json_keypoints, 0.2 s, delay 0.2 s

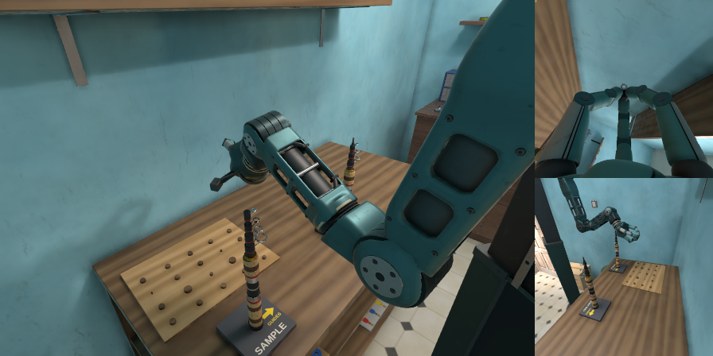R 257 -495 342, 10 -98 -17, -5 -18 98, 6, tips 0 -11 152, 10 6 152, -10 6 153. Base. Camera 316 163 625, -16 -86 -49, -98 20 -3
{"arm": {"points": [245.8, -377.1, 363.0, 258.2, -492.3, 329.2, 256.8, -497.1, 355.2], "thumb": [0.0, -11.3, 152.1], "index": [10.2, 5.9, 152.1], "middle": [-10.0, 5.8, 152.7]}, "base": [0.0, 0.0, 0.000]}

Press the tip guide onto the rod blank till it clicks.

{"arm": {"points": [230.7, -387.3, 377.4, 213.3, -499.5, 337.4, 203.7, -502.4, 354.7], "thumb": [0.0, -2.2, 147.8], "index": [-0.9, -1.2, 145.9], "middle": [1.2, -1.3, 146.5]}}
